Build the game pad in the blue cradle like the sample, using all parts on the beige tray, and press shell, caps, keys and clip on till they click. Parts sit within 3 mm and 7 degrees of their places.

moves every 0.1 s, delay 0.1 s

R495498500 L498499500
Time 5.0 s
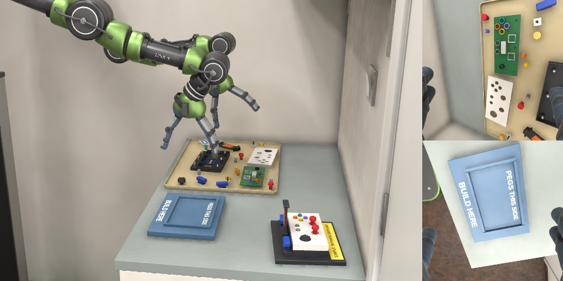C518 R485620604500600500596500473126t500425646i512574647m488574647e421533608 L520619680546588487415548524126t500575645i512426647m488426647e425566706

R503501496499500495500e493514499 L495501501500500499500
R514505491499500486500e483536498 L490505502
R518509486498501479500 L486509503500500498500
R514510482497501475500 L484510503499500498500
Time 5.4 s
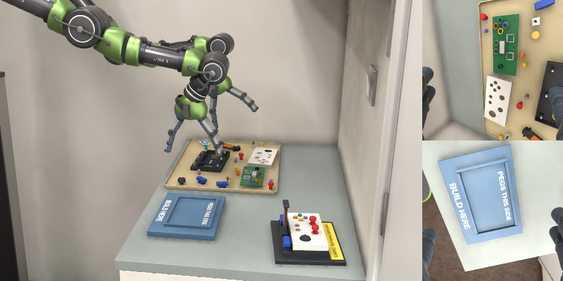C518 R490621602512599499596488473126t500425646i512574647m488574647e415544608 L518620680547587487416549524126t500575645i512426647m488426647e423569707

R509511481496501474500 L483509504499500497500
R496512482496500474500 L482509504
R479513483495500476500 L481510505500500498500
R463515484495501477500 L480511505500500498500
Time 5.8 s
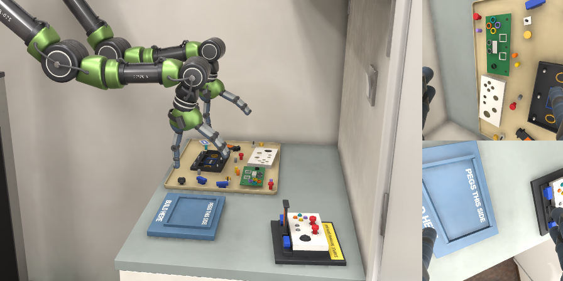C518 R490626595540591494588459474126t500425646i512574647m488574647e397566607 L512624682549586486417551523126t500575645i512426647m488426647e416574709

R448514487495501480500 L475511507499500497500
R436514491495501483500 L470511508499500496500
R428513495496500487500 L466511509499500496500
R425513499497500491500 L465510509499500496500
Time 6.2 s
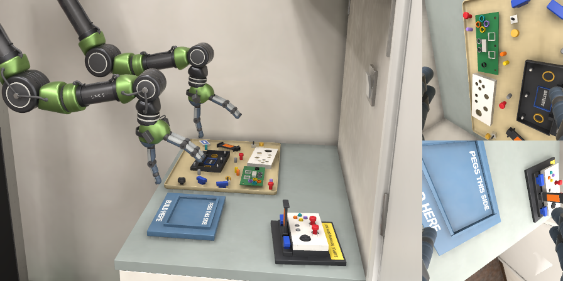C518 R471631592558580488577441476126t500425646i512574647m488574647e367585611 L503628684553584485419555523126t500575645i512426647m488426647e405581712

R425512501497500494500 L464509509499500497500
R425511503497501497500 L464508510499500497500
R425510505 L464506510499500497500
R425508506 L464504510499500497500
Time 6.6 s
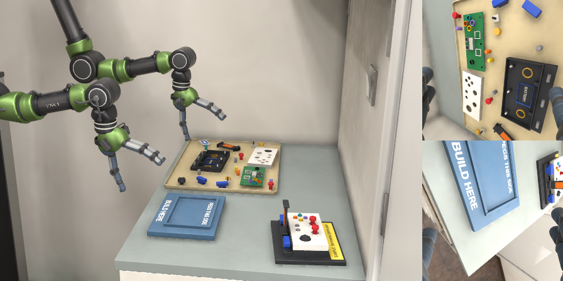C518 R445635593563577486573436478126t500425646i512574647m488574647e339591616 L491631688556581484422558522126t500575645i512426647m488426647e391586716

R425507508499500501500 L464501509499500497500
R425505509 L465500509
R426504510499500503500 L467498508500500498500
R427502511499500504500 L470498508500500498500
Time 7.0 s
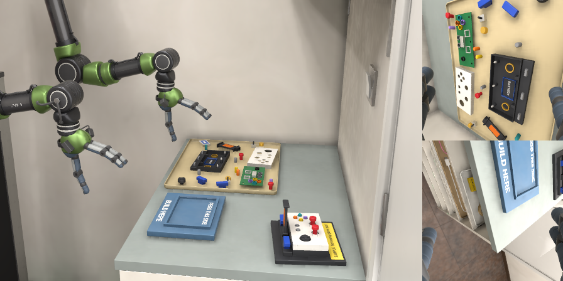C518 R419637596562577485574437478126t500425646i512574647m488574647e315588622 L479631691558580484423560521126t500575645i512426647m488426647e378590719

R431501511499500504500 L474497507500500498500
R436500511500500505500 L477497506499500498500
R446499510500501504500 L480497505
R456498508500501504500 L483497505
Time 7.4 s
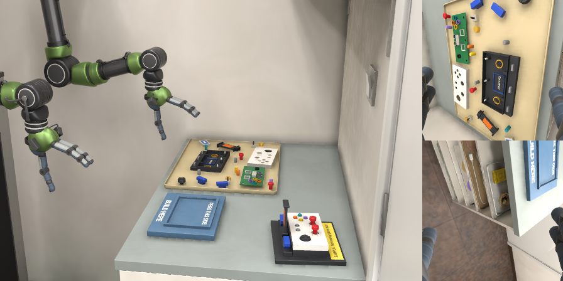C518 R397637600557580484577441478126t500425646i512574647m488574647e296582628 L471630693560578483425562521126t500575645i512426647m488426647e369591722

R471498505 L488498503500500499500
R486499503
hold
hold
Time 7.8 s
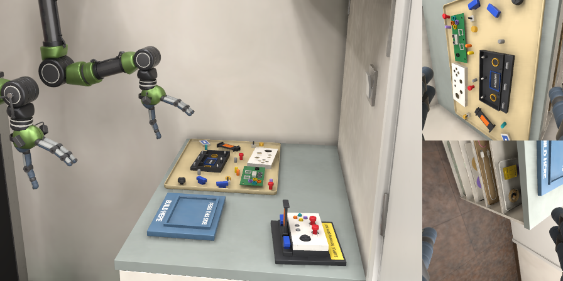C518 R390637601556582484578442478126t500425646i512574647m488574647e290578630 L468630694561578483425563521126t500575645i512426647m488426647e366591723

R500500500
hold
L499499501 B501500498
B505501490
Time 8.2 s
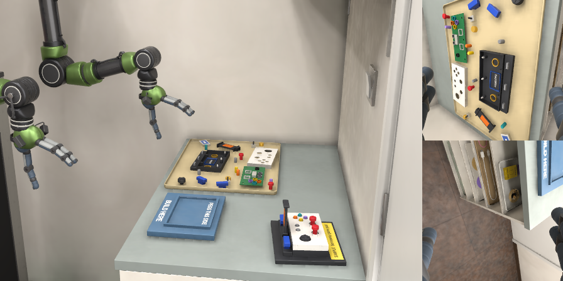C518 R390637601555582484578442478126t500425646i512574647m488574647e290578630 L468630694561578483425563521126t500575645i512426647m488426647e366591723

B510503477
B517505464
B522507452
B527508442
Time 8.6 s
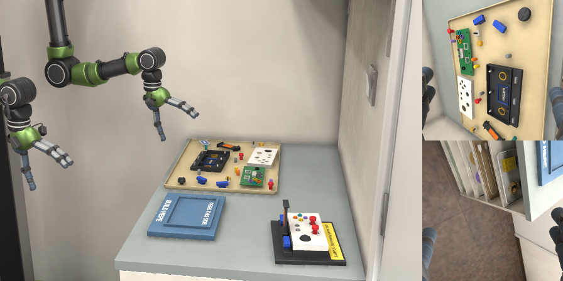C518 R388637596554581478576442470126t500425646i512574647m488574647e292578634 L476629680559577477428563528126t500575645i512426647m488426647e377591719

B531508434
B534508428
B535509425
B535509425
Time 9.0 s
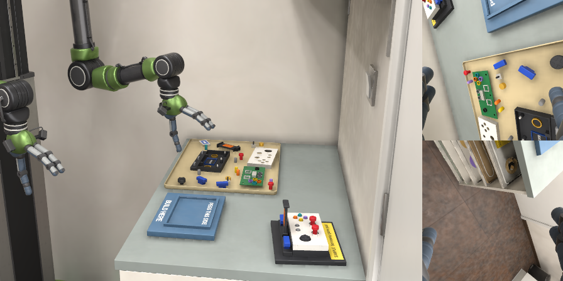C518 R386637584548582468568442455126t500425646i512574647m488574647e299578642 L489630649552578465435563543126t500575645i512426647m488426647e400591707

B534508427
B531507432
B528507439
B524507449
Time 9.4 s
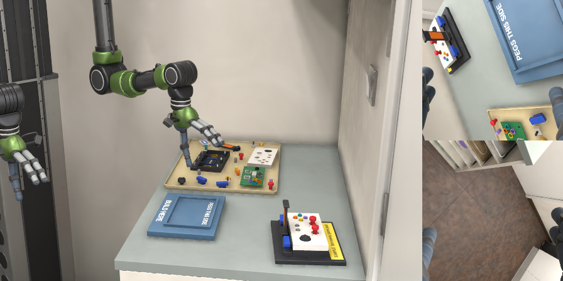C518 R380637574540582459557442442126t500425646i512574647m488574647e307578648 L494630615544578455445563555126t500575645i512426647m488426647e419591691

B518506460
B512504472
B506502485
hold
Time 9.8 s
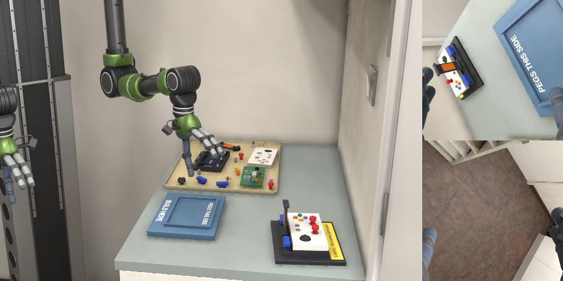C518 R377637570536582455552442437126t500425646i512574647m488574647e310578651 L494630601540578452451563560126t500575645i512426647m488426647e426591683

hold
hold
hold
hold
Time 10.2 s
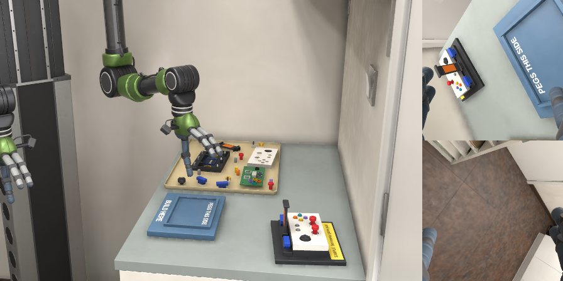C518 R376637570536582455552442437126t500425646i512574647m488574647e310578650 L494630602540578451451563560126t500575645i512426647m488426647e426591683

R500499500 L500499500
R500494501e500494500 L500494501e500494500
R499485501e500486500 L499485501e500486500
R499478501e500478500 L499478501e500478500
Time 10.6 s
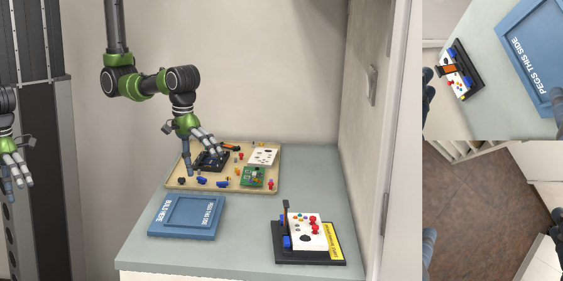C518 R376635570536582455552442437126t500425646i512574647m488574647e310577650 L494628601540578451451563560126t500575645i512426647m488426647e426589683

R499477501e500476500 L499476501e500476500
R499481501e500480500 L499481501e500480500
hold
hold
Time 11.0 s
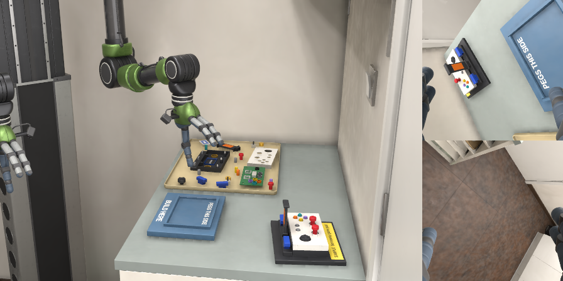C518 R376629570536582455552442437126t500425646i512574647m488574647e310570650 L494621601540578451451563560126t500575645i512426647m488426647e426582683

hold
L506495510500492500500t500498500i500502500m500502500
L513491520500482501500t500495500i500505500m500505500
L520491531500472502500t500495500i500505500m500505500
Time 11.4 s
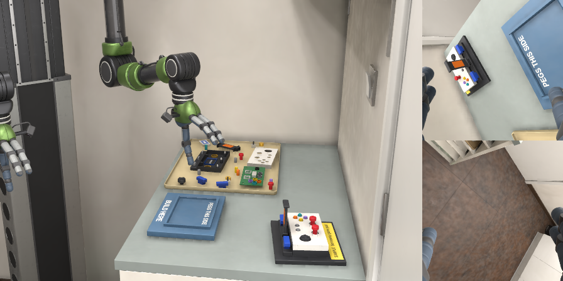C518 R376628570536582455552442437126t500425646i512574647m488574647e310570651 L496620604544578455446563556126t500573646i512428647m488428647e426582684

L523494537500465502500t500491503i500507502m500507502
L523498541499460503500t500499500i500501500m500501500
L523500543498457504500
L521501544497456505500
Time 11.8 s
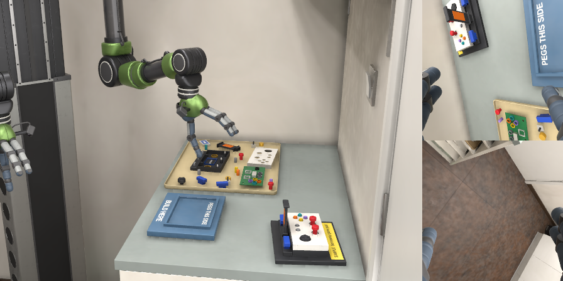C518 R376628570536582455552442437126t500425646i512574647m488574647e310570651 L504619618556579477425561525119t500568646i512432647m488432647e425582684

L519502544496457506500
L517502544495457506500
L515503545494457506500
L513504546493457506500
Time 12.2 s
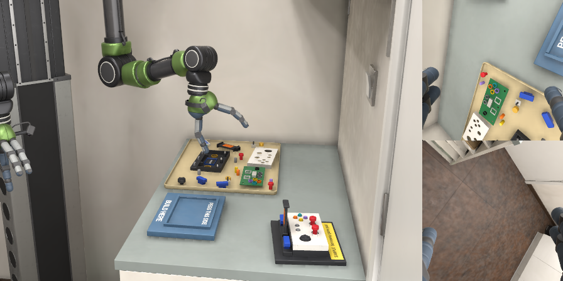C518 R376628570536582455552442437126t500425646i512574647m488574647e310570651 L511620633556583502419555481121t500570646i512432647m488432647e426582684

L511505546492457507500
L509505546491457507500
L508506546490457506500
L505506546490457506500
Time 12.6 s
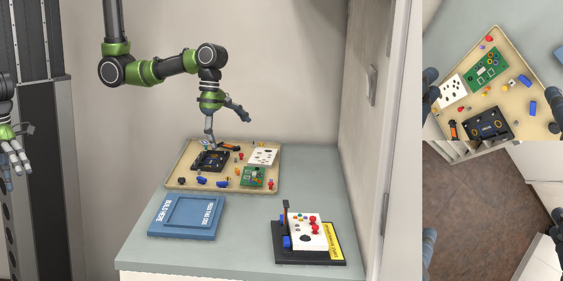C518 R376628570536582455552442437126t500425646i512574647m488574647e310570651 L515622650543589519436544437121t500570646i512432647m488432647e425582685

L503507546489458506500
L501508545488458505500
L500509545488458505500
L497510545488458504500
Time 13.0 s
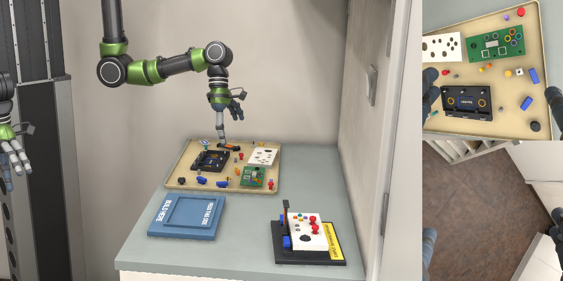C518 R376628570536582455552442437126t500425646i512574647m488574647e310570651 L516625665525594523474529408121t500570646i512432647m488432647e423582685

L496510545488458503500
L493512544488458503500
L492512543488458502500
L489514542489458502500
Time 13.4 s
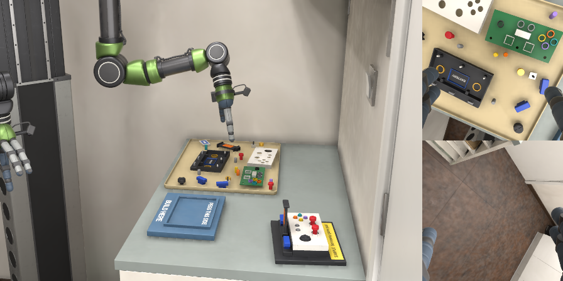C518 R376628570536582455552442437126t500425646i512574647m488574647e310570651 L514629681510598517522515404121t500570646i512432647m488432647e419582684

L488516542490458501500
L486518541490457500500
L484520540491457499500
L482524539492457499500
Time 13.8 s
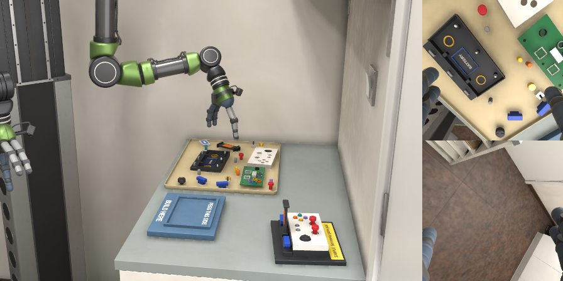C518 R376628570536582455552442437126t500425646i512574647m488574647e310570651 L509635695502600507567504426121t500570646i512432647m488432647e413581681

L481529537494458499500
L481535534495461499500
L482540530497466498500
L485541521498476499500
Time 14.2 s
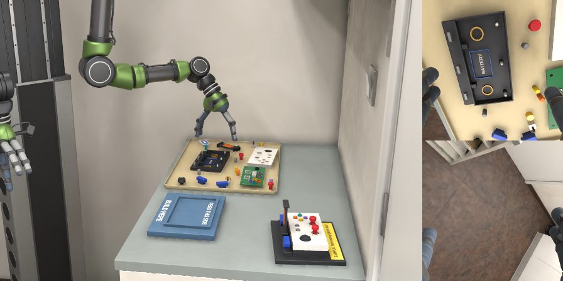C518 R376628570536582455552442437126t500425646i512574647m488574647e310570651 L503647707502600500594498465121t500570646i512432647m488432647e409580677

L490537513500486499500
L495524506
L498512502501498500500
hold
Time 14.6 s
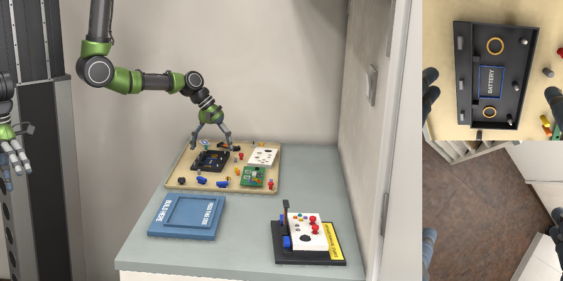C518 R376628570536582455552442437126t500425646i512574647m488574647e310570651 L501657710502600499597498477121t500570646i512432647m488432647e408580676

hold
hold
L500507500
R500500500 L499514499500499500500
L499519499
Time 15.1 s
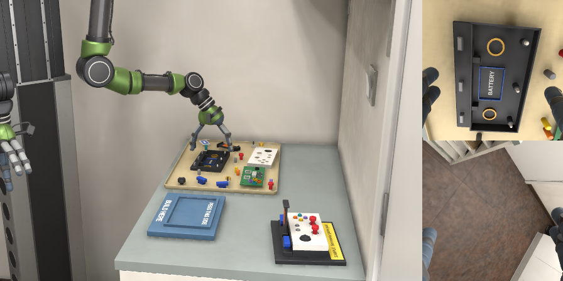C518 R376628570536582455552442437126t500425646i512574647m488574647e310570651 L501658710502600500597498477121t500570646i512432647m488432647e409580676

L500519500
L500517500
L500513500
hold
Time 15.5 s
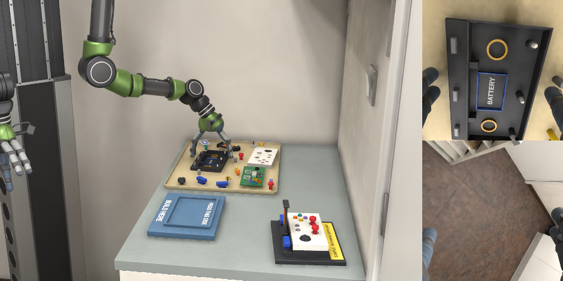C518 R376628570536582455552442437126t500425646i512574647m488574647e310570650 L501664710502600500598498478121t500570646i512432647m488432647e410581677

L499503500
hold
hold
L500500500
hold
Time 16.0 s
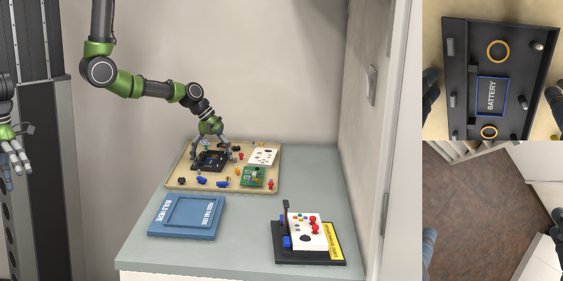C518 R376628570536582455552442437126t500425646i512574647m488574647e310570650 L501666710502600500598498478121t500570646i512432647m488432647e410581677

Lt500492500i500508500m500508500
Lt500496501i500503501m500503501
Lt500483503i500512502m500512502
Lt500497499i500503499m500503499
Li500502499m500502499
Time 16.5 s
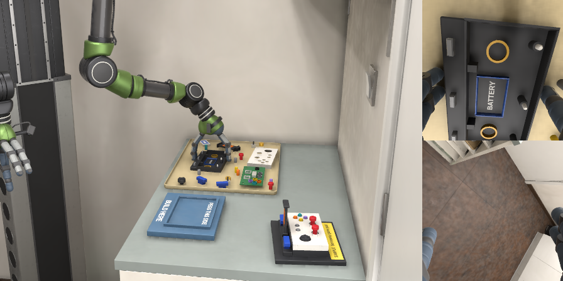C518 R376628570536582455552442437126t500425646i512574647m488574647e310570650 L501666710502600500598498478105t500561647i512438648m488438648e411581677

Lt500493501i500505501m500505501
Lt500474502i500518503m500518503
Lt500462500i500528502m500528502
L499493500i500529502m500528502
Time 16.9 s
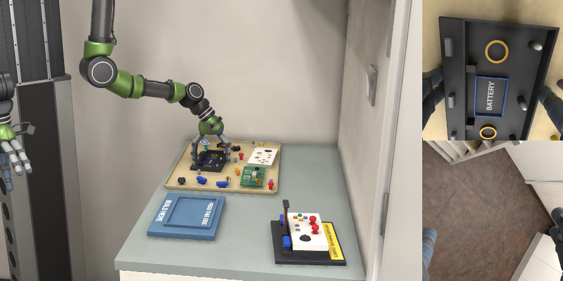C518 R376628570536582455552442437126t500425646i512574647m488574647e310570650 L501666710502600500598498478103t500558647i512439648m488439648e411581677

L499482500t500462497i500533500m500533500
L503474495500504500500t500463497
L509473486500512500500t500464497i500532500m500532500
L515478474500522500500t500466498i500531500m500530500
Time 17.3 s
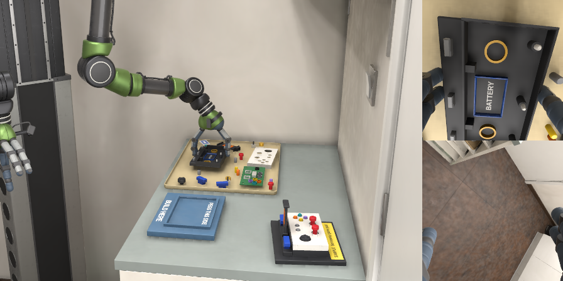C518 R376628570536582455552442437126t500425646i512574647m488574647e310570650 L502659708502600500596498473102t500558646i512439647m488439647e409580677

L520483465500531500500t500468499i500528501m500528501
L522488457500537500500t500471500i500525501m500525501
L521491452499541500500t500474500i500523501m500523501
L519493449499543501500t500476501i500521501m500521501
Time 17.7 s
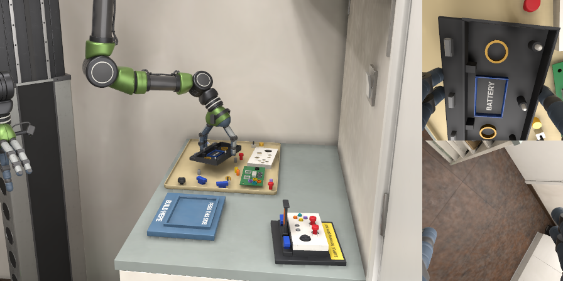C518 R376628570536582455552442437126t500425646i512574647m488574647e310570650 L509654695502600500578499438102t500558646i512439647m488439647e413581681

L516494447499544501500t500477501i500520501m500520501
L514495445500544500500t500478501i500519501m500519501
L511496444500544500500t500480502i500518502m500518502
L507497443500544500500t500481502i500517502m500517502
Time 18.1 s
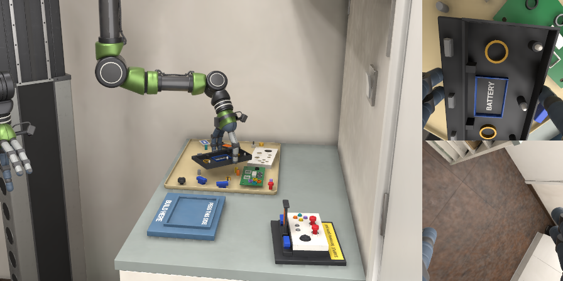C518 R376628570536582455552442437126t500425646i512574647m488574647e310570650 L514652676501600500536500407103t500559646i512439647m488439647e422582684

L504498442499544501500t500482502i500516502m500516502
L500498441499544501500
L497498440499545501500t500479501i500517502m500517502
L493499440500545500500t500478501i500518502m500518502
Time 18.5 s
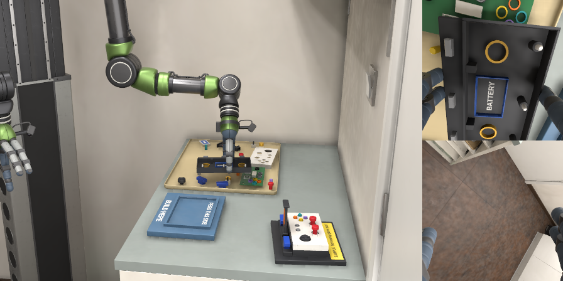C518 R376628570536582455552442437126t500425646i512574647m488574647e310570650 L514652656500600500484500401103t500559646i512439647m488439647e432582684

L490499439500544500500
L486500439500544500500
L483500440500544500500t500479501
L479501440499544500500
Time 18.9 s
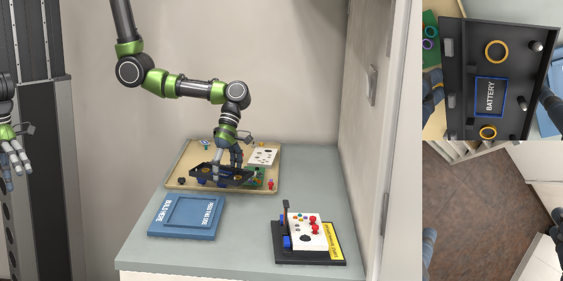C518 R376628570536582455552442437126t500425646i512574647m488574647e310570650 L510652635501600501436501423103t500559646i512439647m488439647e442580678

L475501441499544500500
L471501442500543500500
L468502443500543500500
L465504445500542500500t500480502i500517502m500517502
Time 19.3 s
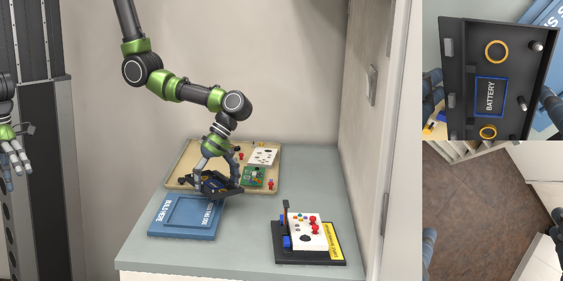C518 R376628570536582455552442437126t500425646i512574647m488574647e310570650 L501653615502600501406502466103t500559646i512439647m488439647e448578669

L464505449500539500500
L466507457500534500500
L471509466500526500500
L479509478499517501500t500477501i500519502m500519502
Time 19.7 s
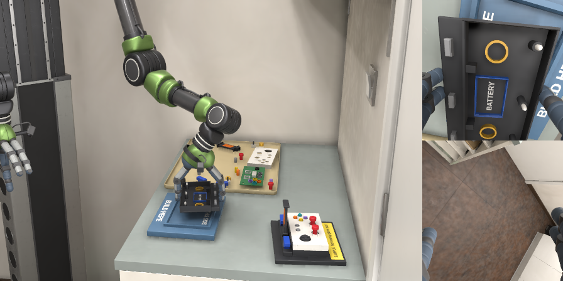C518 R376629570536582455552442437126t500425646i512574647m488574647e310570650 L489656599502600500400502508103t500559646i512439647m488439647e450575658

L488505488499509501500t500476501i500520502m500520502
L495501496
hold
Lt500477501
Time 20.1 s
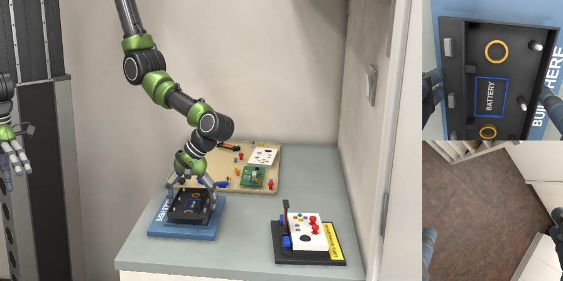C518 R376628570536582455552442437126t500425646i512574647m488574647e310570651 L486657595501600500401501516103t500559646i512439647m488439647e450574656

hold
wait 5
L499500501
L499502501501500499500
L499505501
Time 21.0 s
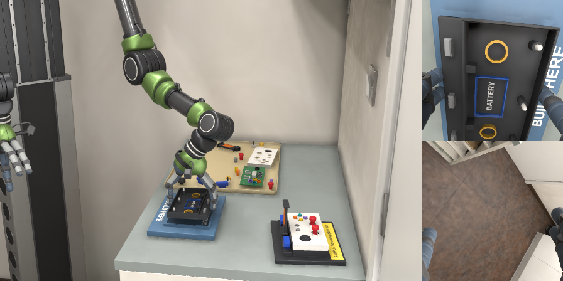C518 R376628570536582455552442437126t500425646i512574647m488574647e310570651 L486658596501600500401501515103t500559646i512439647m488439647e450574656

L499506501501500499500
L499506501
L499506500
L500506500
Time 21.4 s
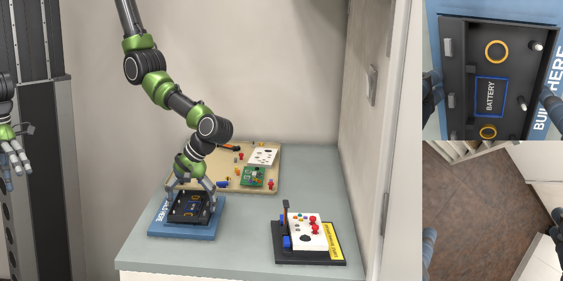C518 R376628570536582455552442437126t500425646i512574647m488574647e310570651 L486660596502600501401502515103t500559646i512439647m488439647e450574655

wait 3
L499500501t500479501i500517502m500517502
Lt500491501i500508501m500508501
Lt500501500i500499500m500499500
Lt500502500i500498500m500498500
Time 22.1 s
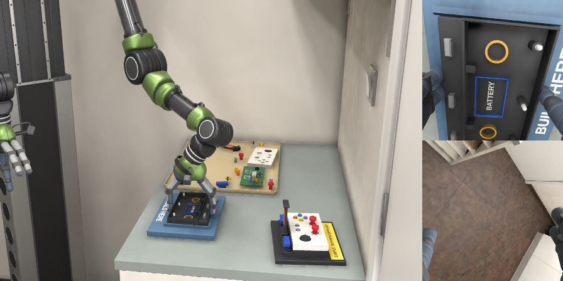C518 R376628570536582455552442437126t500425646i512574647m488574647e310570651 L486661596502600501401502515105t500560646i512438647m488438647e451573654

Lt500503500i500497500m500497500
Lt500503500i500497500m500497500
Lt500507500i500496500m500496500
Lt500508500
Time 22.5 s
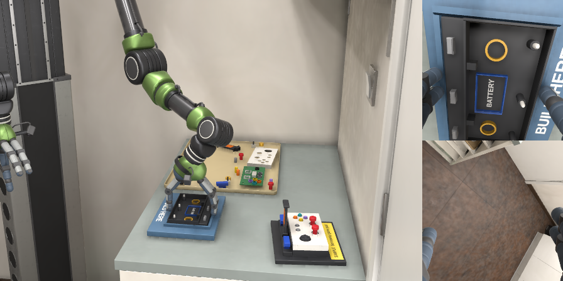C518 R376628570536582455552442437126t500425646i512574647m488574647e310570651 L486661596502600501401502515113t500564646i512434647m488434647e451573654

hold
Lt500502500
Lt500499500
L500497500
L500493500
